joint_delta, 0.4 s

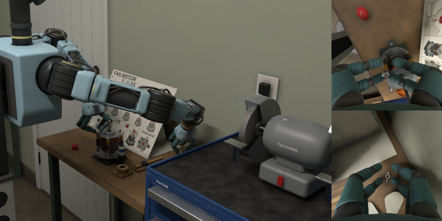R joints 70 40 -90 65 105 -51 39, 603 -190 31, 21 45 -87, 91 -42 0, 18, tips 19 -17 131, 19 17 131, -19 17 131, -19 -17 131. L joints 95 22 -110 122 79 -68 -91, 327 3 97, 6 -10 -99, 97 -22 8, 17, tips 19 18 108, 19 -15 107, -19 -13 109, -19 13 109. Torso joints 731. Base. Camera -509 -1252 705, 66 68 -32, 73 -68 3

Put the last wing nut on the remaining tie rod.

R492496501493499506494501t500500500i500500500m500500500r500500500 L525511533513544476486503t500501501i500496502m500496501r500504500 B500500500
